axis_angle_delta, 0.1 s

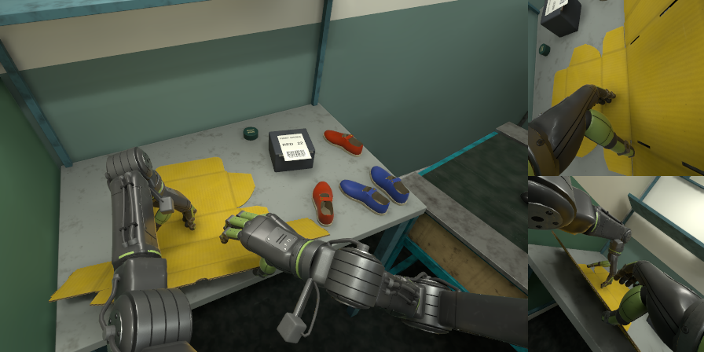R 432 92 157, 45 22 -86, 79 35 50, 68, tips 15 5 125, 21 87 125, 4 87 125, -12 88 122, -27 87 110. L 628 196 38, -12 35 -93, -28 89 37, 96, tips 15 12 123, 21 -106 124, 5 -103 125, -13 -107 122, -28 -104 102. Base. Camera 150 196 657, 63 -33 -71, -46 -89 1

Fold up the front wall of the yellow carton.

right position: 3.2 -0.5 3.0; rotation: -0.42 0.91 0.00 3.0; gripper: 6.5; thumb: 0.0 0.2 0.0; middle: 0.0 -0.1 0.0; ring: 0.0 0.0 0.0; little: 0.0 0.2 -0.1
left position: -0.2 0.2 -0.8; rotation: 0.79 0.60 0.12 1.6; thumb: 0.0 0.0 0.0; index: 0.1 0.0 0.0; middle: -0.2 -1.2 0.0
base: 0.0 0.0 0.0
